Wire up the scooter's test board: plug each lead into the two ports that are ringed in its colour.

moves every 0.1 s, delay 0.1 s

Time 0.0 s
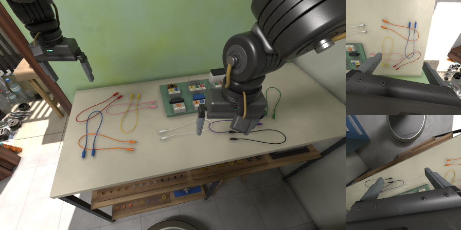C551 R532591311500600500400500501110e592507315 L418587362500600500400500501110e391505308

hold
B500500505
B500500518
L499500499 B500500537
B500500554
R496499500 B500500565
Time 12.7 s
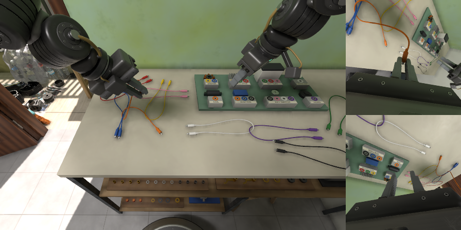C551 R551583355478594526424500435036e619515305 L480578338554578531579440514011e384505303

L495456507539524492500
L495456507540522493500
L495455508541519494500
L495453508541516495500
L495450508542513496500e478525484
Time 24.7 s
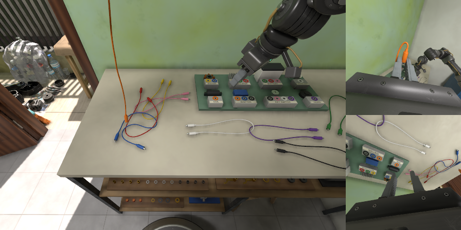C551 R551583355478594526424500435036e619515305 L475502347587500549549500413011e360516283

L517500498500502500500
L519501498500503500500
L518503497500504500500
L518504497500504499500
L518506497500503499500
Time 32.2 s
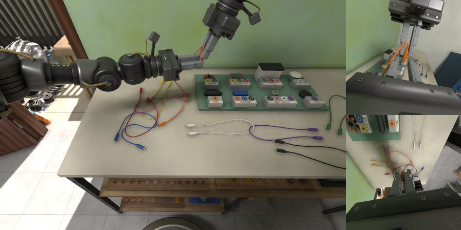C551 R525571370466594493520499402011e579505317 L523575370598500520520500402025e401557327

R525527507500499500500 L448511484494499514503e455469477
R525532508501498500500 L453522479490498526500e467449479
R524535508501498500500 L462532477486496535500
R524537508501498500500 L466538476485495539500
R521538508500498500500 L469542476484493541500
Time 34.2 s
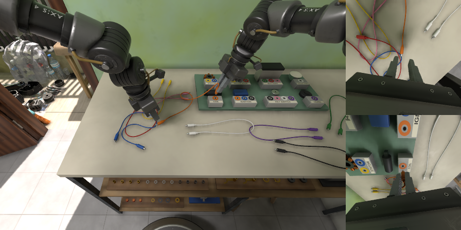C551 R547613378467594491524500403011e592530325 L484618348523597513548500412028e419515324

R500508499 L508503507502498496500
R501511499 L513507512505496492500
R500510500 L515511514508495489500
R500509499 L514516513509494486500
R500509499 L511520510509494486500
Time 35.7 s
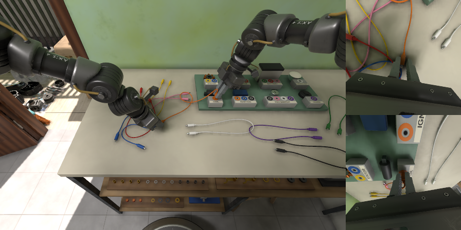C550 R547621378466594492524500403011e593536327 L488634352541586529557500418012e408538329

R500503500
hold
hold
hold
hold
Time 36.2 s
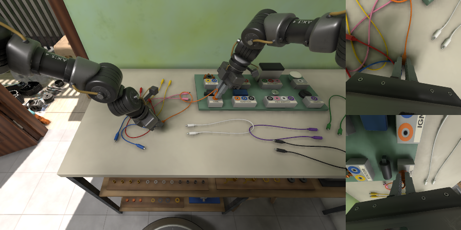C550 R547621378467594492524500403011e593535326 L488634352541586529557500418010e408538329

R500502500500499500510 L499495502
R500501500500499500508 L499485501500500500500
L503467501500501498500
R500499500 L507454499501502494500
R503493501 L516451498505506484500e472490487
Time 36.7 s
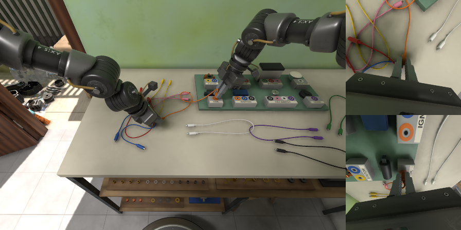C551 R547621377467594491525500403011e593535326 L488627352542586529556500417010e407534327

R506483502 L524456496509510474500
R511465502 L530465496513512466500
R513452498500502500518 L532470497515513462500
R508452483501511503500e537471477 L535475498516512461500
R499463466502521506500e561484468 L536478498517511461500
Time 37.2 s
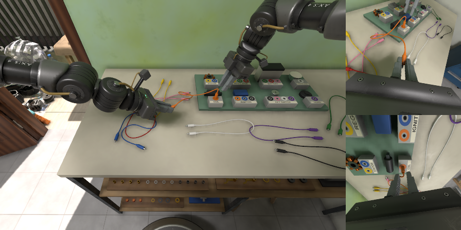C551 R551608377466594492523500403024e595529323 L501609350579553530540492409010e390543321

R491475453503528509500e573500462 L538481498517510461500
R485481450503530511500e568511462 L538483499517509462500
R480486449503530513500e556516465 L535487500515507466500
R476489451502529515500e543516470 L532490501513505471500
R475492456501527515500 L525493501508503480500
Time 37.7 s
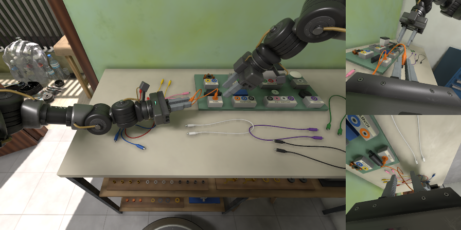C551 R545597357454587515479506402037e622527307 L517601349597494522522497402010e391578319

R475496463500523515500 L519495501505502489500
R478498476499516511500 L510497501
R481501488499508506500 L504499500501500498500
R488501497499503502500
hold
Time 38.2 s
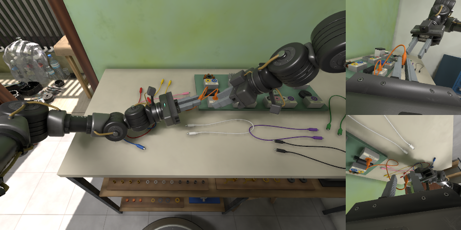C551 R535596344446579530452500412037e630532302 L524599350596479519519500402010e401589320

R499500500
hold
hold
R500500500
hold
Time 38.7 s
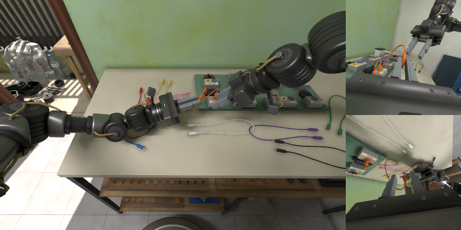C551 R534596344446579529452500412037e629532303 L524599350596479519520500402010e401590320

hold
R498500505500492499492
R495500511500483498500
R491501514499469498500
R489501514499460498500e476498520
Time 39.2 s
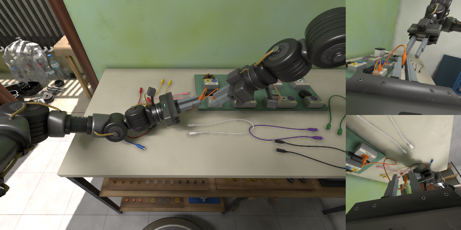C550 R533596347444580522464500407029e628533304 L524599350596479519520500402010e401590320

R485501510500457501500e469494523
R482500506500462503500e467493523
R481501501500475503500
R484501498500488501496
R491502498
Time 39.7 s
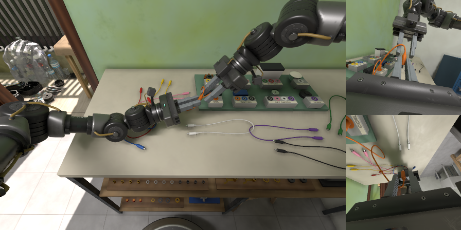C551 R526596350440579488519500402029e616531313 L524599350596479519520500402010e401590319

hold
hold
R500500500500500500476
hold
R500500499500500500500
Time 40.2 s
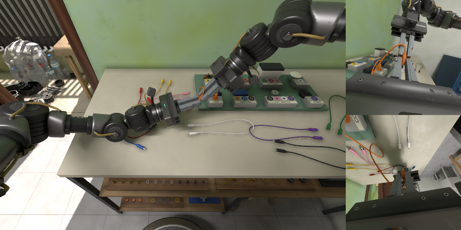C551 R525597350440579488520500402011e614531315 L524599349596479519519500402010e401590320

hold
R500499499
hold
hold
L500500501500499500514
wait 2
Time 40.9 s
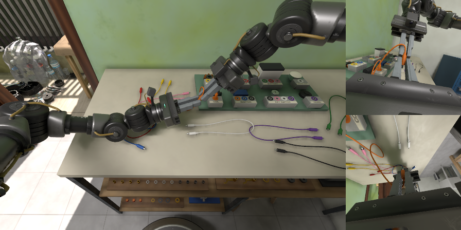C551 R525597350440579488520500402010e614531315 L524599349596479519519500402010e401590320

hold
hold
hold
R503500501 L496501499500500500520
R510500504 L489502497
R521500510500501498500 L475505495e480495493
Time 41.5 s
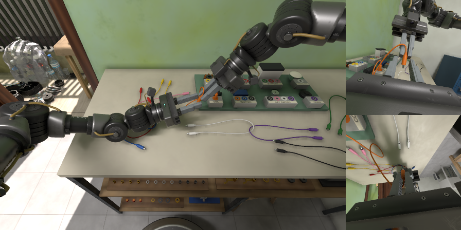C551 R525597350440579488520500402010e614531315 L524599350596479519520500402038e401590319

R534501517500503495500 L459507492e466494486
R543502524501505492500 L446504492e456490480
R548503529501507490500 L437497495500501500500
R549504531501507488500 L435488499500501500500
R551507532501508487500 L434482502
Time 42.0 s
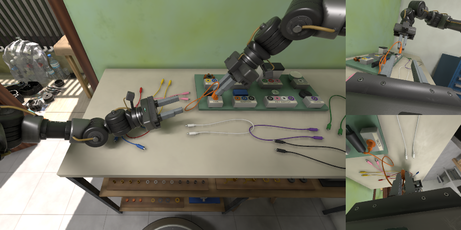C551 R540597358446584491514499401010e616528312 L505601347596479520520500402044e385586313

R550511533502508487500 L435478504
R549515533502508487500 L436476505e459473469
R544520530502507489500 L440476506e465473471
R537525525501506492500 L446478506
R527526518501504495500 L457483505
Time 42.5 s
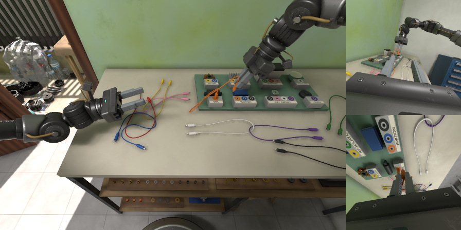C551 R563603373462592498502499400010e612525314 L475591349596479519520500402044e364574299

R515523510 L471487503
R506515504 L483493502
L492496501
R500501500 L498499500
hold
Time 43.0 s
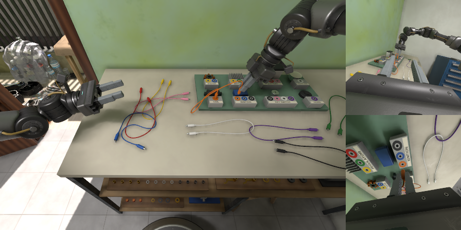C551 R570612377466594500499500400010e610530317 L461586351596479519519500402044e357570291

hold
R500500500
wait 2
R500505499
R500510499
R500512499
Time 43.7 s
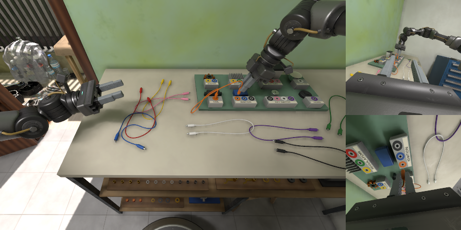C551 R570613377466594500499500400010e610530317 L461586351596479519519500402044e358570292

R500511500
R501509499
R501509499
R501509500
R502512500
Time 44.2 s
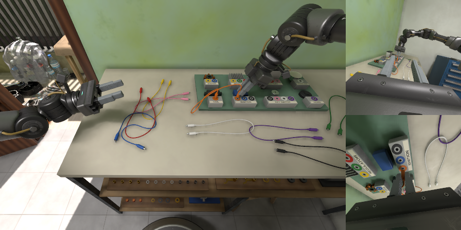C550 R571617377466594501499500400010e611533317 L461586351596479519519500402044e358570292

R503517500e499506502
R503518500
R502516500
hold
R500513500
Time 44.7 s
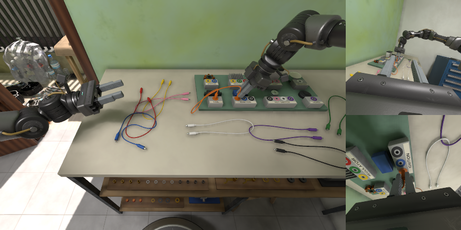C550 R571620378465594501499501400011e612535318 L461586351596479519519500402044e358570293

R499511500
R499507500
R500503500
R500502500
hold
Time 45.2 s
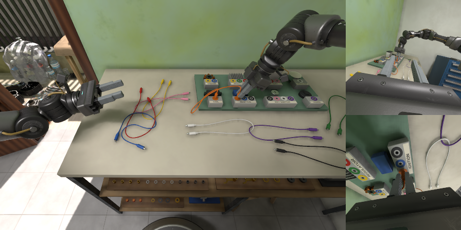C550 R571620377465594501499500400011e611535318 L461586351596479519519500402044e358570292

hold
hold
hold
R499501500500500500510 L499498499496500503482
R499501500500500500508 L498496498492501507500
L496498495483501516500
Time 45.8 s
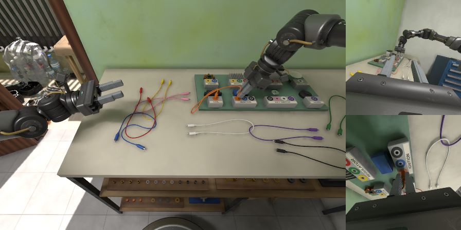C551 R571620377466594500498500400011e611534317 L461586351596482519519498402041e357569291

R500499500 L493504492475501524500
R502494500 L490510489469498530500
R505487500 L489515487466495532500
R510475500 L489519486466492533500e501455499
R513464499500500500506 L488522486465489534500
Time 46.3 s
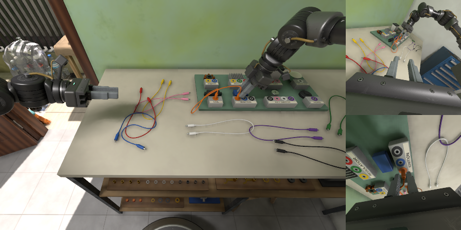C550 R572617377466594501499500400019e611533317 L458589347594529520529466411026e352553285

R514457494 L488524486467486535500
R512456486 L487525485469483536500
R508460475 L488527486473480536500e536452535
R503464465 L488529486475478537500
R500470458e527479469 L489531486478476537500
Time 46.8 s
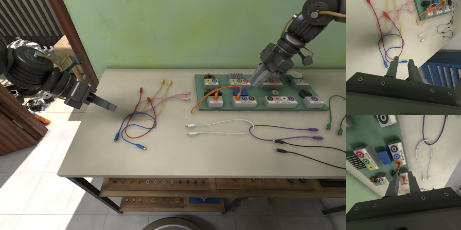C551 R577598371466594501498500400025e616522310 L452600340557581512572457445026e360532293

R498473457 L490532486481475537500
R497478459 L491532488486476534500
R496481463 L492531489490479530500
R497487473 L495526493494487520500
R497492482 L497520495497493510500
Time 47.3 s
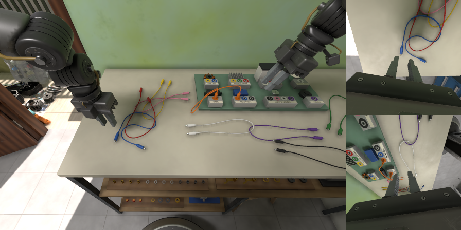C551 R575587352466594501498501400025e628515296 L446614335505600502599495484026e388518313

R498496491 L498512498
L499506499
hold
hold
hold
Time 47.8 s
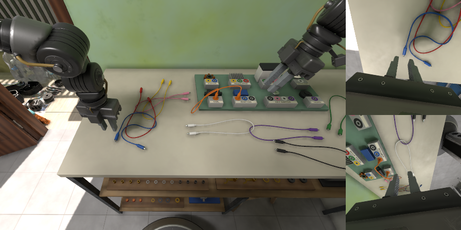C551 R575586349466594501498500400025e630515294 L446618334500600500599500488026e395519318

hold
hold
hold
hold
L500507498
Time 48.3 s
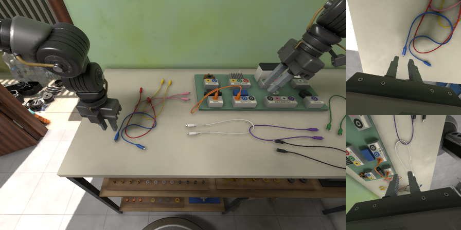C551 R575586349466594501498500400025e630515294 L446618334500600500599500488026e395519318

L500516496500499500500e503508505
L500527494500498500500
L500533494
L501534495500499500500
L500529497
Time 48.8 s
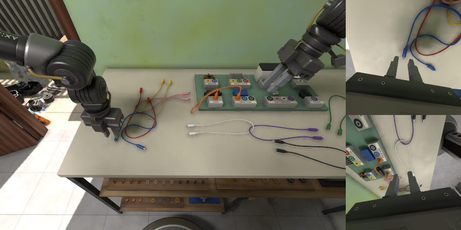C551 R575586349466594501499500400025e630515294 L446629332500600500599500490026e396525320

L500520499
L500513499
hold
hold
L500502500500500500474
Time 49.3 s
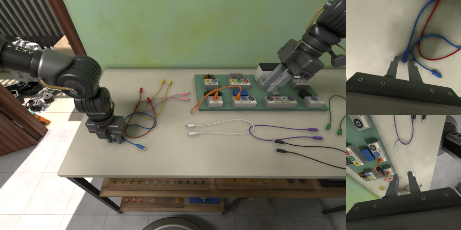C551 R575586349466594501498500400025e630515294 L446636332500600500600500490026e396532323

hold
hold
hold
hold
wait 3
L500493500
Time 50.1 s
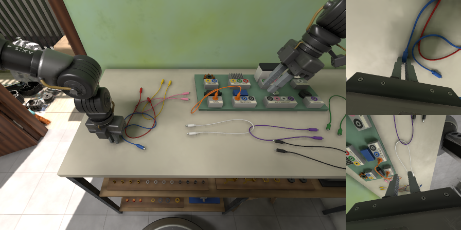C550 R575586349466594501498500400025e630515294 L446636332500600500600500490011e396532323

L500482500
L501460500e499469489
L502443500500501499500e495457482
L505432500500506493500e482456472
L507431500500513486500e465466464
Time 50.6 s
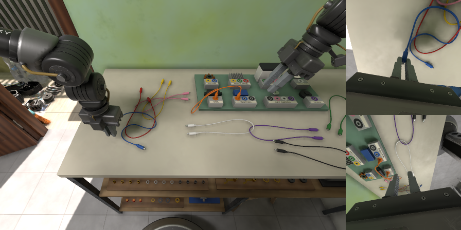C551 R575586349466594500499500400025e630515293 L447624332500600500599500490011e395522319

L508435501502520478500e451481457
L508441501505525474500
L509445501508527471500
L511446501511527469500
L512446502513527468500
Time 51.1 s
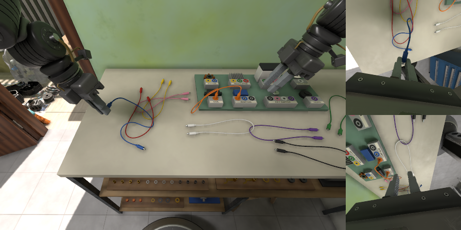C551 R575586349466594501499500400025e630515294 L451592332537593500583467455011e375514301

L512446502516526467500e461525465
L511447502519524467500e467527469
L511446502522522466500e471529472
L511445502525519467500e476530477
L511444501526517467500e482527482
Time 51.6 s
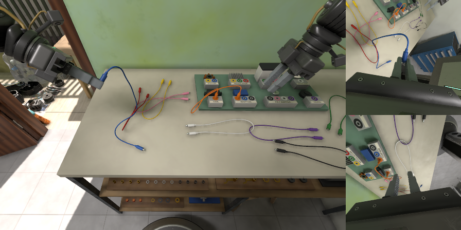C551 R575586349466594501499500400025e630515294 L456566333579562499535454418011e357525285

L512442501526513468500
L512440502526511469500
L512437502526507471500
L511433502524505473500
L510429501518503479500
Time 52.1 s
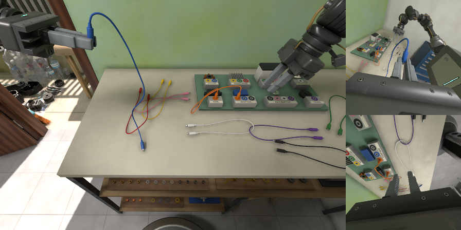C551 R575586349466594501498500400025e630515294 L461539333598518499502485401011e351536280

L509427501512501485500e508488510
L507430501506500492500
L505438501503500496500
L503454500
L501470500
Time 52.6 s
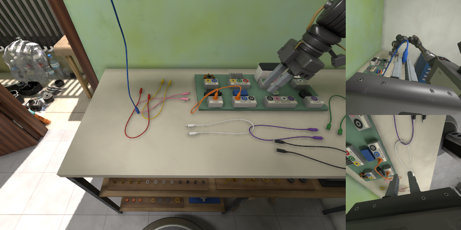C551 R575586349466594501499500400025e630515294 L464507334600500499499500400011e354531283

L500486500
L500495500
hold
hold
hold
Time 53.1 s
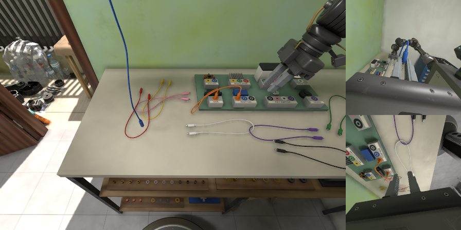C551 R575586349466594501499500400025e630515294 L464502333600500499499500400011e355528285

hold
hold
hold
hold
hold
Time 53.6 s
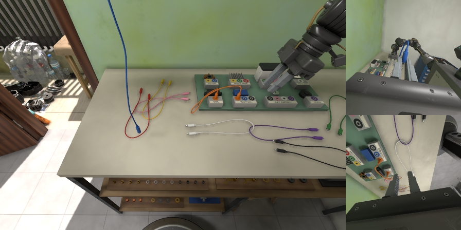C551 R575586349466594501498500400025e630515294 L464502333600500499499500400011e355528285

L503500501
L506500502
L512500504500499500500
L517500506
L522500507500498500500
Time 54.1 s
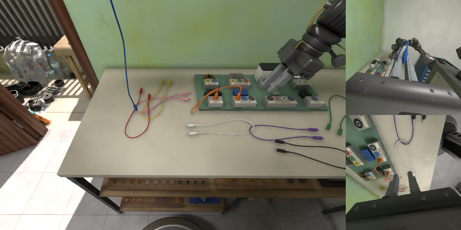C551 R575586349466594501498500400025e630515294 L467502335600500499499500400011e357528286

L523501507
L524502507500498500500
L524504507500498500500e511492512
L524506508500497500500e512492512
L524508508500497500500e512493512
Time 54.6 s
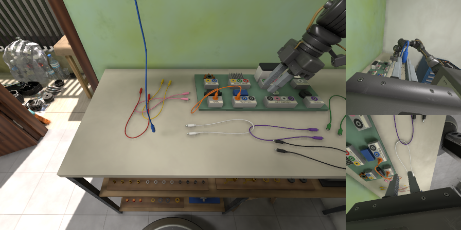C551 R575586349466594501498500400025e630515294 L478503338600500502502500400011e362525292

L523510508500497499500
L523512508500497499500
L523516507500497500500
R500499500500500500512 L523519507500497500500
R499496500 L523526507500497500500
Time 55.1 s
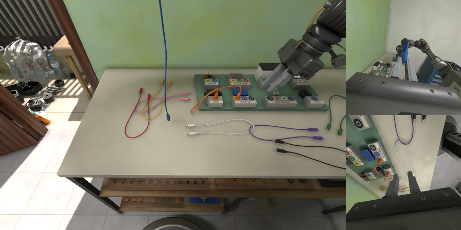C551 R575586349466594501498500400025e630515294 L489509341600500507507500400011e367523298

R498492501 L522534508500497500500
R495485503500503500500 L521548509500497500500e511516518
R492480506500507499500 L522560511500497500500
R489477509500510499500 L528565514500497500500
R487478512500512499500 L535563518500497500500
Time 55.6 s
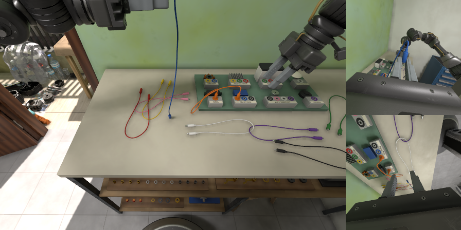C550 R573580351466594502493500400037e629513294 L500530346599500511511500401011e373529307

R486479513500514500500 L542557522500497500500e537528534
R486480513500515500500 L547554525500497500500
R485481513500515500500 L550549526500497500500
R483482514500514500500 L552547527500497500500
R481485515500514500500 L553544528500497500500
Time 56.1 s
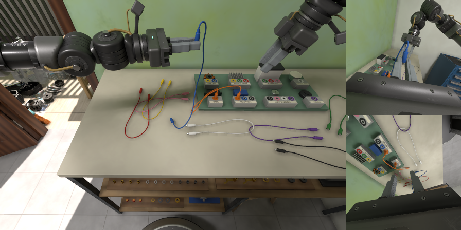C551 R566570357468594510471500404037e623508296 L520555356599500515515500401011e390544322

R480488515500514501500 L553541528500497500500
R480492514500513501500e484493508 L551536527e556525517
R482495512501510501500 L546530524500498500500
R486499509501506500500 L534520518500498500500
R490501506 L522512512
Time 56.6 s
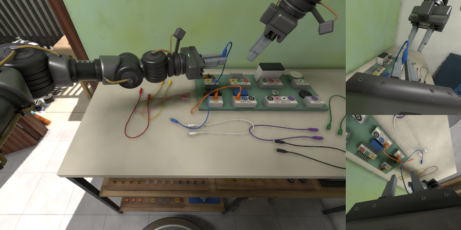C551 R558566363470594516453500412037e615504300 L544572368598500518518500402011e416557331

R495502503 L510504506
hold
L500500500
hold
hold
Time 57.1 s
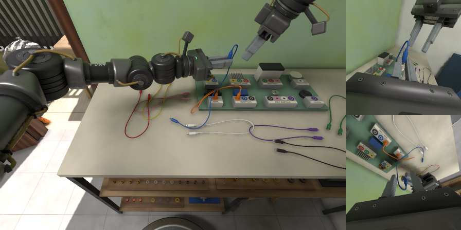C551 R556567364470594517452500412037e614504302 L548575370598500519519500402011e423560333

hold
R497501505499492499492
R495502510499483499500
R491504514499469499500
R488505513500459499500
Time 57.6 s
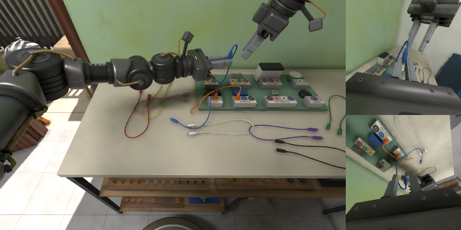C550 R555567367469594512464500407029e610504304 L548575370598500519519500402011e422560333

R484506510500457500500
R482507505501462502500
R483507501501475502500 L500499499
R486507499501489501496
hold
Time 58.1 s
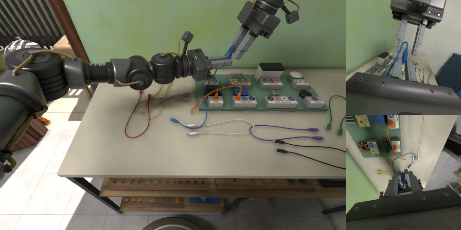C551 R548570370466594494519500402029e594503312 L548575370598500519519500402011e423560332

hold
R499500499
R499500499500500500475
hold
hold
